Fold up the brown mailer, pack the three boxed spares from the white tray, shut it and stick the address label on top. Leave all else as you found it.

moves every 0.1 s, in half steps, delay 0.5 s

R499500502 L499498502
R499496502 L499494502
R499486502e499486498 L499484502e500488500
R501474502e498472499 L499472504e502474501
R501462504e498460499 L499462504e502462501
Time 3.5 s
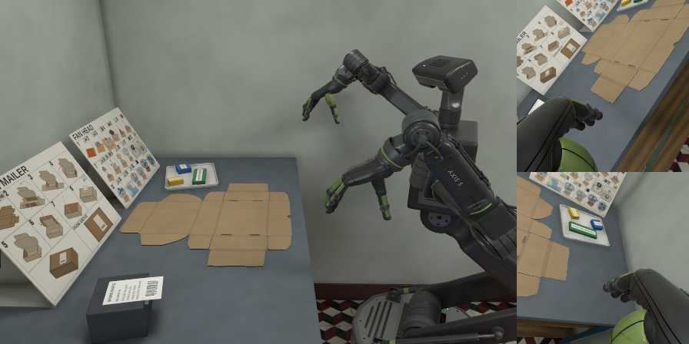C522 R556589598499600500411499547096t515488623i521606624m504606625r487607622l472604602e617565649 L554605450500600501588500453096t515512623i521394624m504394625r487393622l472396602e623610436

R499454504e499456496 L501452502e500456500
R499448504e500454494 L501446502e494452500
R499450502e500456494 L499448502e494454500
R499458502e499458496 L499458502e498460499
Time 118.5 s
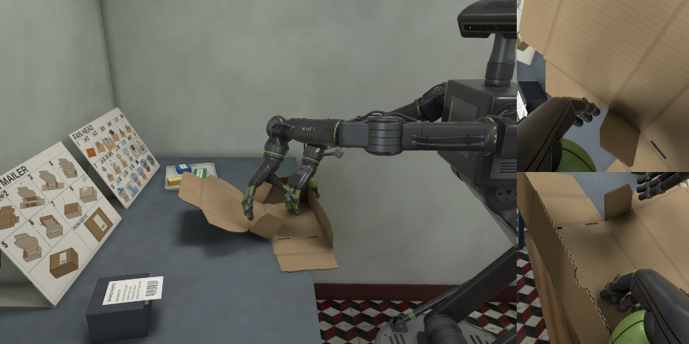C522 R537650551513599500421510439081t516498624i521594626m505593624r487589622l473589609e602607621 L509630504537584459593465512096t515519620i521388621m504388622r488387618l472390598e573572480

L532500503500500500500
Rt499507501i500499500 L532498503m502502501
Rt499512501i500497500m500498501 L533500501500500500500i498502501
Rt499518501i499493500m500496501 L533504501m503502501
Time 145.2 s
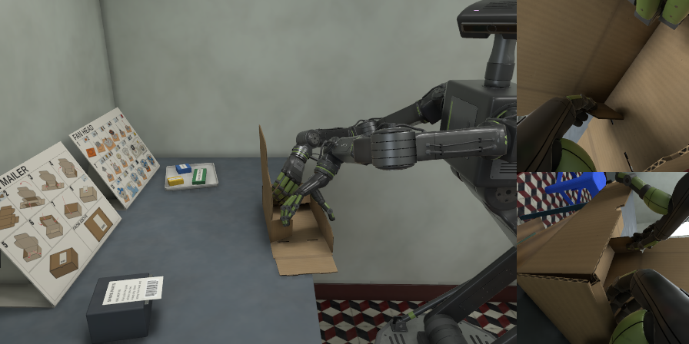C522 R516644558437577496504498400045t515517624i520581625m504575625r487572622l473573609e607611623 L534643507509589455599496513096t515523618i523380616m499383618r487385617l473392600e573573462

R501512504519500499500 Lm511498500r501500500
R501514504521500500500 Li494511505m512498500l500496497
R500516506523500500500 Lm513498500
R500518506523500498500 L504508501i493511504m513498499l499496497
R500520508523502498500t499505499m501499500 Li493512504m514498499l499496497
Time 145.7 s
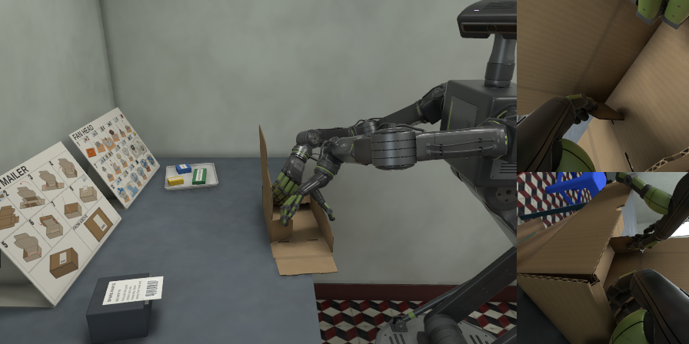C522 R516644558437577497504500400046t515517624i520581625m504574625r487572622l473573609e606610623 L534642507509589455599497513096t515523617i523381616m500384619r487383615l473392599e573573462

Li493512504
Lm515498498
R501516511507500498500 Li492512504
Li492513504m516498498
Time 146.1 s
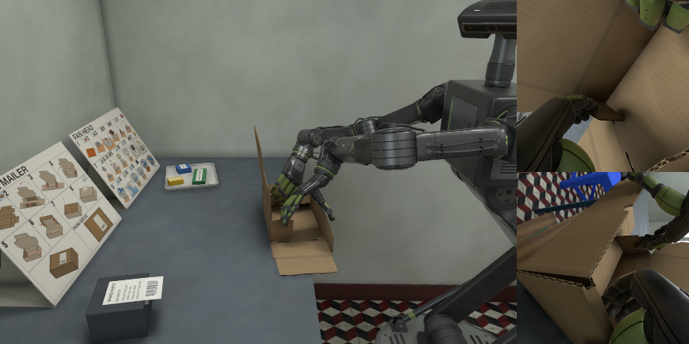C522 R516644558435576507505514401045t516516625i519580625m503573625r487572622l473573609e604608621 L534642507509589456599497513096t515523617i523382617m501384620r487383615l473389597e573573462

R501516511505502497500t498503499i501497500 Li491513504
R502506509499506498500t499501500i501499500 Li491513504m517497498
R502496507493510496500t500499500i500501500m500501500r500501500l500501500 Li491514504m518497498
R502486507490510497500t501497500i500503500m500503500r500504500l500504500
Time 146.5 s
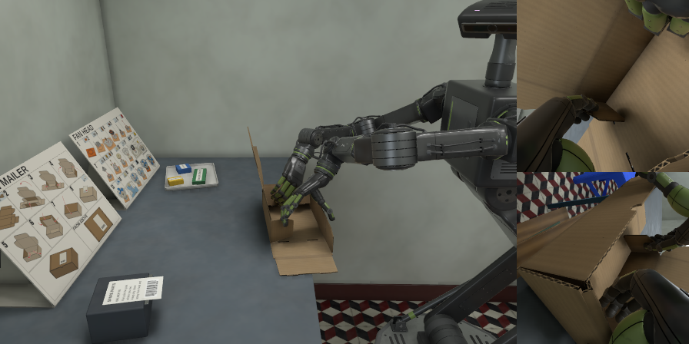C522 R516644558435575511505518402044t516517624i519579625m504573625r487572622l473573609e603608621 L533642507509589456599497514096t515523617i523382617m501385619r487383615l472386595e573573462

R502476507488508499500t501496500i500503500m500503499r500505500l500505500 Li490514505m519496498
R502464507485502500500i500502500m500503500
R503456505484498498500 Lm519497498
R506444502485500494500 Li489514504
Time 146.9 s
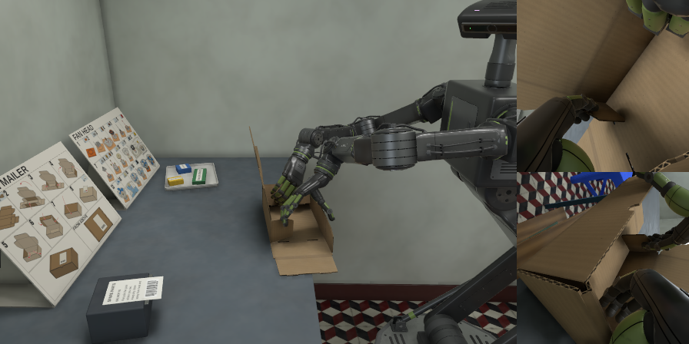C522 R516644558436577510501514401047t515516624i519581625m504574625r487572622l473573609e604608622 L533642507508589456599497514096t515523617i523383617m501385619r487383615l472386595e573573462

R509434496485506487500i500499500e489472509 Lt501499500
R511430484483512481500i500497500m500502500r500501500l500501500 Lm520497497
R510434472484516477500t499500500i501497500m500503500r500506500l500506500 Li488514504
R508440457482514476500t499500500i501499500m500503500
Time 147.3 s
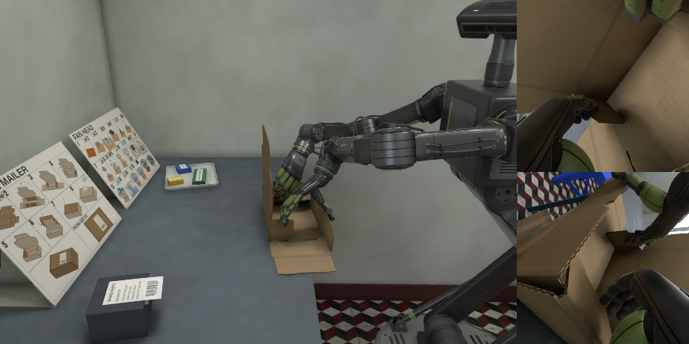C522 R517637559438578503499503400055t516511624i519584625m504577625r487577622l473578609e605607624 L533642507508589456599498514096t514523617i523383618m502384619r488383615l472386595e573573462

R505444445479512479500m500502500 Li488515504m521497497
R502448440477512479500i501500500
R502450440477514479500m500501500 Li487515504
R502450440477514479500 Lm522497497
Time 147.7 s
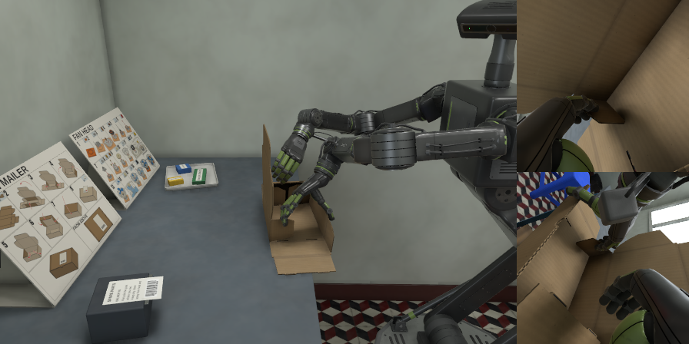C522 R519623556449586497491491401054t516511624i519582625m504579625r487579622l473580609e602602624 L533642507508589456599497514096t515523617i523383618m502384619r488383615l472386595e573573462

R503454447478512481500
R503470468486506490500 Lm522496497
R503490488 Lt500500499i487515503
R502498501500500500500
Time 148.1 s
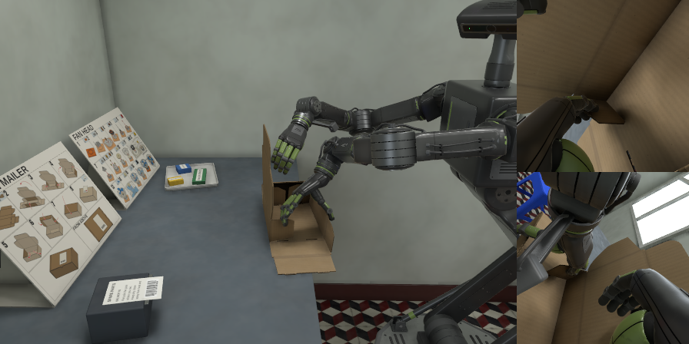C522 R521612543463592486478477405055t516511624i521582625m504581625r487583622l473584609e596599617 L533642507508589456599497514096t515523617i523383618m502384619r488383615l472386595e573573462

Li486516503
Lt502500500m522497496
R498500499 Lt501500500i486516504
R479502502 L506510500
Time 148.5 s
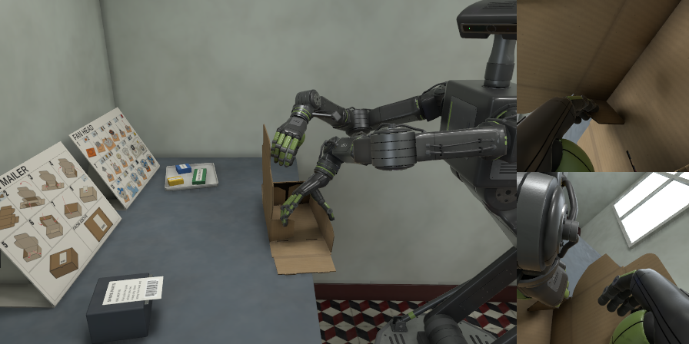C522 R521606535470593478471469409055t516511624i521582625m504582625r487583622l473584609e593598613 L533642507508589456599497513096t516523617i523383618m502383620r488383615l472386595e573573462

R457504504500502500500 L506512500t502500500i485516504
R449508502 L504512499m522496497
R448512500l499500500 Lt502501501i485517505
R449516498 Li486518505
R449518498 Lm523499498
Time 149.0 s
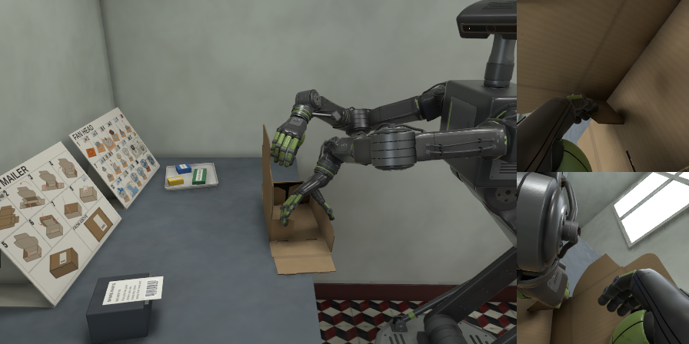C522 R521606535470593479471470409055t516511624i521582625m504582625r487583622l473584609e592597612 L533642507508589456599497513096t516523616i522383617m502384619r488383615l472386595e573573462

R454526500l498500500 Lt500499501i487519505m523501499
R459532499 Li487520505
R461536499 Lm523502499
R467536499 Lt500498500i488520505m523503499
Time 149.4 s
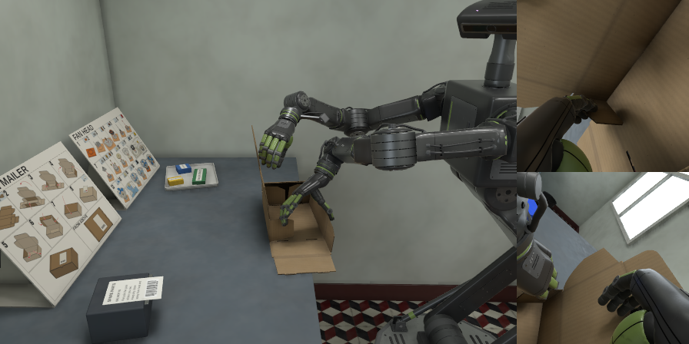C522 R509608536470593479470470409055t516511624i521582625m504582625r487583622l474584609e588595604 L533642507508589456599498513096t517524617i521382617m501380618r488383615l472386595e573573462

R482524499r500499500 Lt500497500i488520505m522504499
Li488520505
Rl501500500 Li488520505
Lm522503500
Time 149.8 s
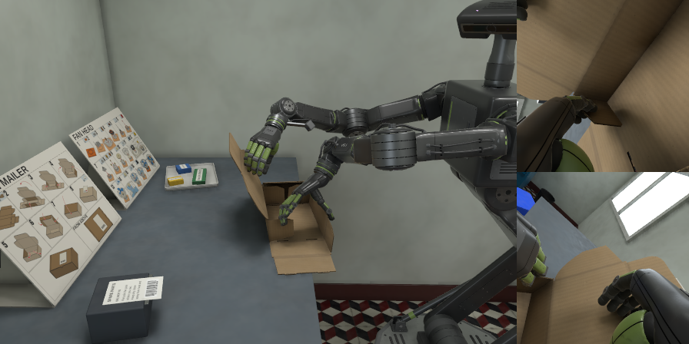C522 R499614535470593478471470409055t516511624i521582625m504582625r488583622l472584609e585593596 L533642507508590456599498513096t516525617i520382617m501380618r488383615l472386595e573573462

R505498504500502500500t499498500i500503500m500503500r499502500l501502500 Lt501499501
R532482513 Li489520505
R559468525r499502500l500502500e527516574
R574460531t500499500r499501500e531512580
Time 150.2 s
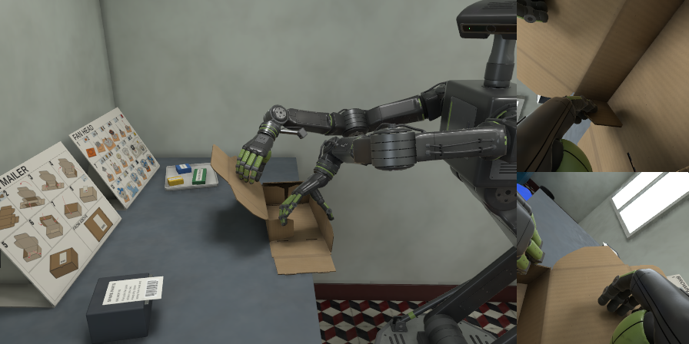C522 R496618535470593478471470409055t516511624i521582625m504582625r488582622l472584609e584593593 L533642507508590456599498513096t516523617i520383618m501382618r487383615l472386595e573573462

R576462532498500499500
R567472544489500501500 L506510500
R556488560480498503500r501500500 L506508500t502499500m522499498
R536506571471498506500
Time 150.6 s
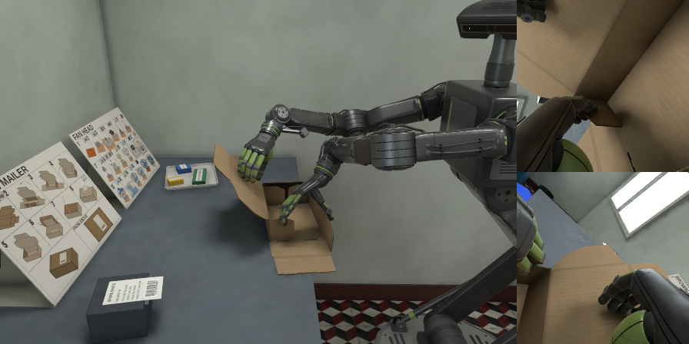C522 R500616537470593479470470410059t515510624i521584625m504584625r488585622l473586609e587596602 L533642507508590456599498513096t516523617i521384618m501384619r487383616l472386595e573573462

R521518572464498509500 Lm522498498
R514524575464498509500 Lt502500500i488517503
R512526576464498509500 Lt503501500
R512526574464500511500 Lm522497497
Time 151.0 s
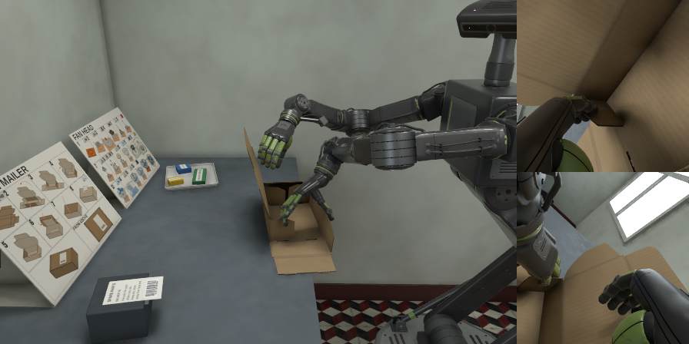C522 R515609546468591474470465411060t515509624i521584625m504584625r487585622l473587609e597601618 L533642507508589456599498513096t516523617i521385618m501385620r487383616l472386595e573573462

R512528574466500511500 Lt501501500
R510538567469498508500 Lt500501500
R508550554473498507500 Li489516504m523496497
R504564528484500504500
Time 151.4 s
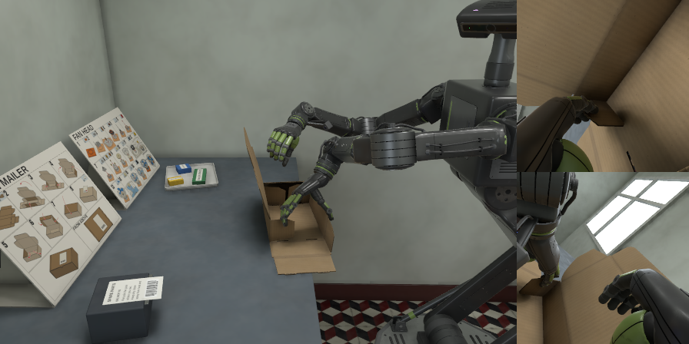C522 R520614563462577449475439425060t515509624i521584625m504584625r488585622l473587609e610613625 L533642507508589456599497513096t518522617i521385618m501385620r487383616l472386595e573573462

R502568507e502516484
R501542496 Lm523496497
R501514498 Lt500500501m523496497
R501500498 Lt499500500
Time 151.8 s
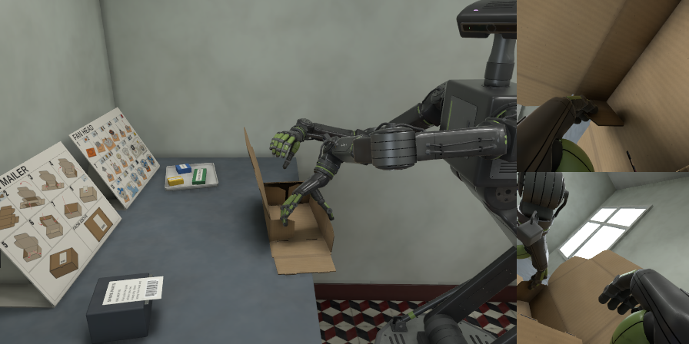C522 R521621577458562434480422440060t515509624i521584625m504584625r488585622l473587609e617622622 L533642507508589456599497513096t517523617i521385618m501385620r487383616l472386595e573573462

R501498498500500500500
Li488516504m523496496
R502498494
R500504479501496502500 Lm523495496
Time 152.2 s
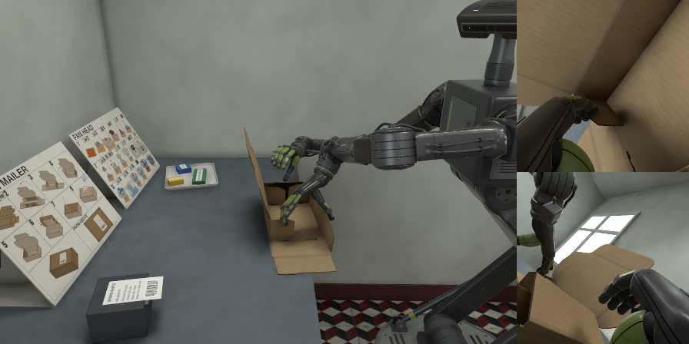C522 R522632579457558431480419444060t515509624i521584625m504584625r488585622l473587609e618624620 L533642507508589456599497513096t517523617i521384618m501384620r487383615l472386595e573573462

R500510465505492505500 L503508497t500499500
R497508458507486510500 L501508496
R497504458513482514500
R497498460517480515500 Lt499500500i489515504
R498496462519482514500
